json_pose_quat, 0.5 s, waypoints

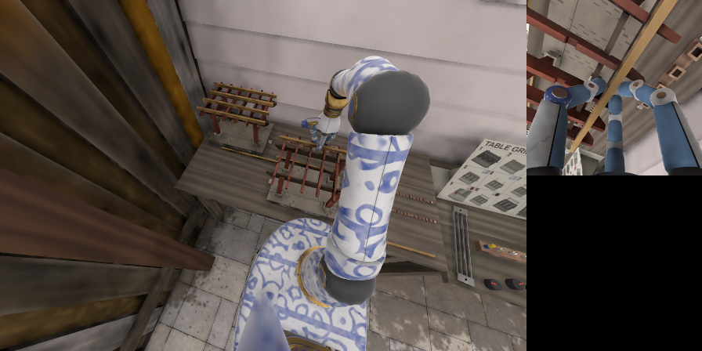R 525 87 245, -9 -1 -100, 100 -3 -9, 14, tips 0 -20 147, 11 7 145, -10 7 146. Base. Camera 3 170 825, 47 14 -87, 29 -96 0
{"arm": {"position": [0.525, 0.087, 0.245], "rotation": [0.027, -0.716, -0.697, 0.036], "gripper": 0.014, "thumb": [0.000, -0.020, 0.147], "index": [0.011, 0.007, 0.145], "middle": [-0.010, 0.007, 0.146]}, "base": [0.000, 0.000, 0.000]}

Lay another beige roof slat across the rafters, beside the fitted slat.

{"arm": {"position": [0.525, 0.087, 0.260], "rotation": [0.026, -0.715, -0.698, 0.036], "gripper": 0.021, "thumb": [0.000, -0.019, 0.147], "index": [0.016, 0.009, 0.146], "middle": [-0.016, 0.009, 0.147]}, "base": [0.000, -0.001, 0.000]}
